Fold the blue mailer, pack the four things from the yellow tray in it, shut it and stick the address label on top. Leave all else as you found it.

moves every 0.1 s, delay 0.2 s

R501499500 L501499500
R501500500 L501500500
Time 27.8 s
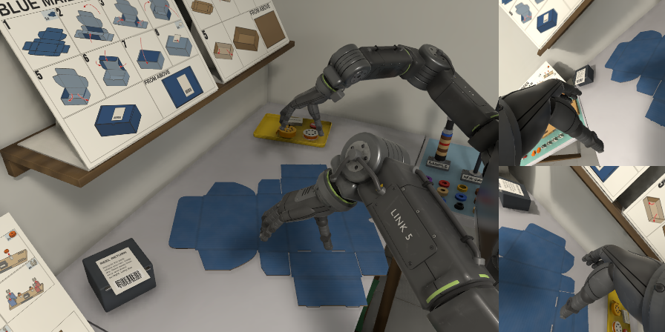C533 R535622483500600500407500538081t513490603i518589604m503590605r489590602l476588586e620593515 L523618379500600500592500462081t513510603i518411604m503410605r489410602l476412586e568595301

hold
Re499497501 Le499497499
Re500495502 Le499494499
Re500492503 Le499492498
Re500491503 Le499491498
Re499489504 Le499489497
R501500500e499488504 Le498487497
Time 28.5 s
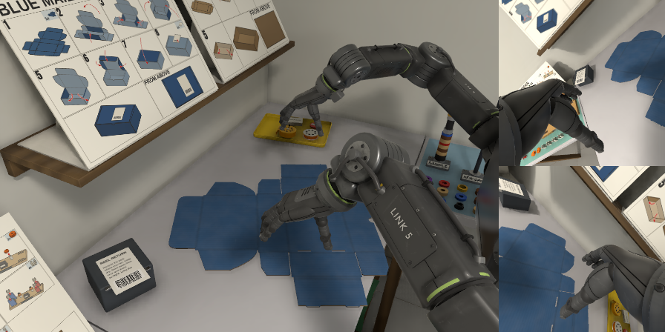C533 R535622483500600500408500538081t513490603i518589604m503590605r489590602l476588586e620591516 L523618379500600500592500462081t513510603i518411604m503410605r489410602l476412586e568594301

Re499486504 Le498486497
Re499485504 Le498485497
Re499484504 Le499484497
Re499484504 Le498483497
Re498484504 Le498482497
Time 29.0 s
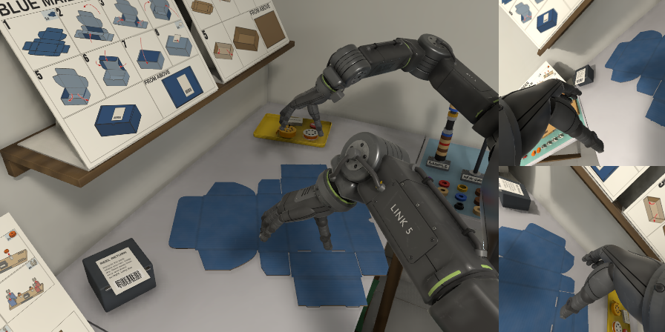C533 R535622483500600500407500538081t513490603i518589604m503590605r489590602l476588586e619586518 L523618379500600500592500462081t513510603i518411604m503410605r489410602l476412586e568588299

Re498483504 L502500500e498481497
Re498482503 Le498480498
Re498483503 Le498480498
Re498483503 Le498480499
Re497483502 L501499500e498480499
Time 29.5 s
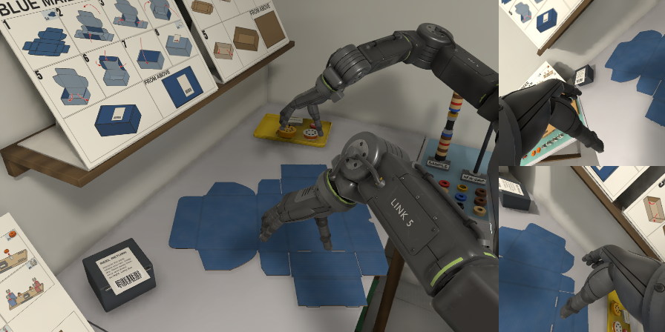C533 R535623483500600500408500538081t513490603i518589604m503590605r489590602l476588586e619579519 L523618379500600500592500462081t513510603i518411604m503410605r489410602l476412586e567581298

Re497484502 Le497480499
Re497484502 Le497480500
Re497486502 Le497482500
R502499500e498488501 Le498484500
Re498490501 Le498487501
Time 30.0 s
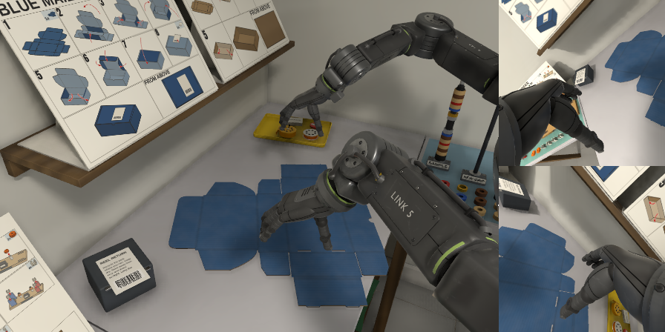C533 R535623483500600500408500538081t513490603i518589604m503590605r489590602l476588586e618573520 L523618379500600500592500462081t513510603i518411604m503410605r489410602l476412586e566574297

L501498500
Re498494500 Le498491501
hold
R501498500
hold
